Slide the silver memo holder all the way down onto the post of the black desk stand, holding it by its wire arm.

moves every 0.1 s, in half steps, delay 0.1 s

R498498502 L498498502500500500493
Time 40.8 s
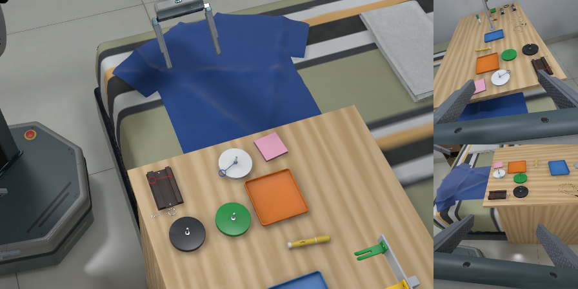C559 R407807381566565539531524408128e307828357 L505820509531553421405510469128e448845610

L497502492502504500500
L491508479504510498492
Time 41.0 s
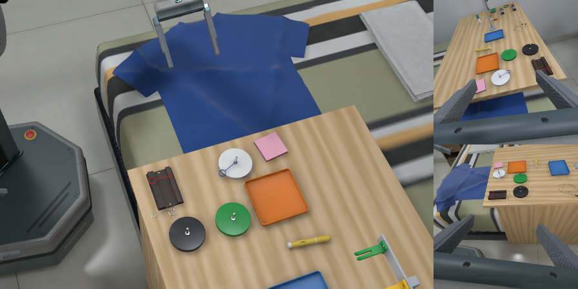C559 R407807381566565539531524408128e307828357 L505820509531553421405510469121e448845610

L487516457510518497500
L482524439514524495493
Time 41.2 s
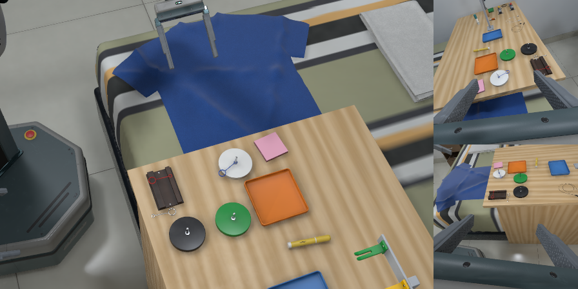C559 R407807381566565539531524408128e307828357 L504821507529554421405511472113e449844609

L477532422518530495500
L474538412520536493493
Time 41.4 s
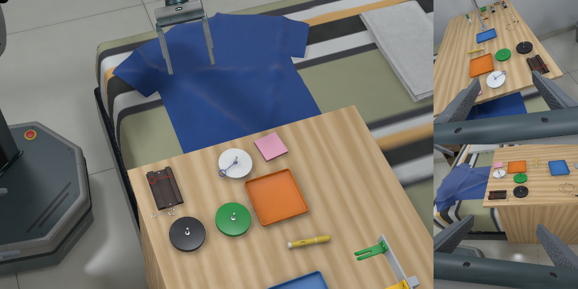C559 R407807381566565539531524408128e307828357 L503823502525557422403513479106e451843607

L472540406522540493500e559490418
L470542404522542493493
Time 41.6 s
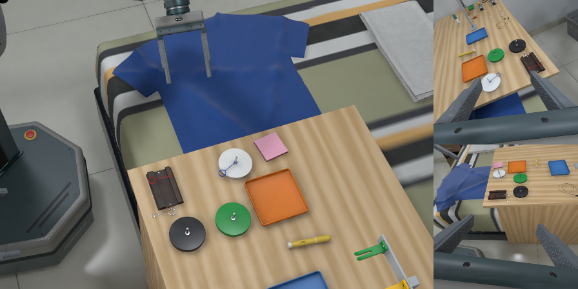C559 R407807381566565539531524408128e307828357 L501827495518561423402516490099e456842602

L470542402522542493500
L470544402523540491492
